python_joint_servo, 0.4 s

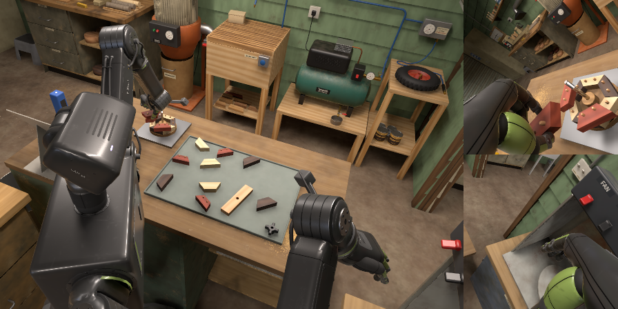R joints 114 46 -74 100 -98 98 -127, 490 -198 430, 0 0 -100, 100 0 0, 96, tips 15 -12 123, 21 106 124, 4 106 125, -13 107 122, -28 104 102. L joints -5 135 -65 114 -125 46 -47, 121 709 170, -23 22 -95, 10 -96 -25, 13, tips 15 -28 124, 16 -68 125, 6 -45 63, -10 -43 56, -22 -42 51. Torso joints 472. Base. Camera 185 -458 991, 18 72 -67, 98 -19 7
right.servo_j([1.988, 0.798, -1.295, 1.747, -1.708, 1.706, -2.223])
right.gripper.move(0.096)
right.move_thumb(0.015, -0.012, 0.123)
right.move_index(0.021, 0.106, 0.124)
right.move_middle(0.004, 0.106, 0.125)
right.move_ring(-0.013, 0.107, 0.122)
right.move_little(-0.028, 0.104, 0.102)
left.servo_j([-0.089, 2.355, -1.135, 1.991, -2.190, 0.801, -0.813])
left.gripper.move(0.013)
left.move_thumb(0.015, -0.028, 0.124)
left.move_index(0.016, -0.068, 0.125)
left.move_middle(0.006, -0.045, 0.063)
left.move_ring(-0.010, -0.043, 0.056)
left.move_little(-0.022, -0.042, 0.051)
torso.move(0.472)
base.move(0.000, 0.000, 0.000)

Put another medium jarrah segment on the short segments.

right.servo_j([1.990, 0.798, -1.295, 1.745, -1.707, 1.708, -2.225])
left.servo_j([-0.039, 2.283, -1.238, 1.700, -2.572, 0.394, -1.115])
left.gripper.move(0.000)
left.move_thumb(0.016, -0.044, 0.120)
left.move_index(0.018, -0.052, 0.121)
left.move_middle(0.006, -0.045, 0.062)
torso.move(0.471)
